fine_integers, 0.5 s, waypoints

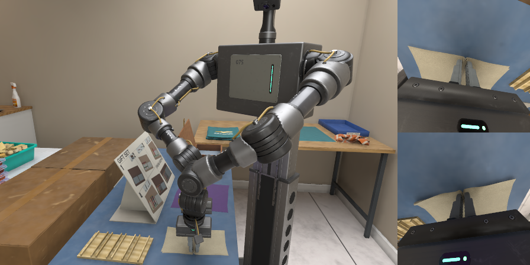R 394 -36 15, 14 12 -98, -65 76 0, 6. L 464 22 15, -13 -12 -98, 65 -76 0, 11. Base. Camera 984 528 622, -70 -66 -27, -69 72 1
39392,-3580,1497,-10246,27819,948,644,46445,2195,1519,28804,10537,-2521,1065,0,0,0

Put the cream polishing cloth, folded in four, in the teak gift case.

39408,-3629,1283,-10277,27886,957,0,46529,2273,1305,28793,10538,-2657,574,3,0,-1
